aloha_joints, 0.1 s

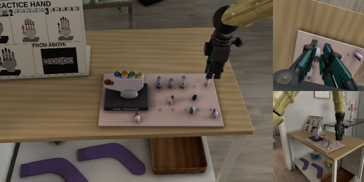R joints 143 17 1 100 -22 -43 122, 757 -354 92, 1 -1 -100, -90 44 -1, 17. Torso joints 483. Camera 156 228 869, 61 -27 -74, -42 -91 -1
[2.498, 0.303, 0.021, 1.748, -0.380, -0.756, 2.134, 0.15, 0.483]

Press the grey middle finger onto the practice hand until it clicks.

[2.531, 0.264, 0.054, 1.731, -0.350, -0.815, 2.157, 0.00, 0.482]
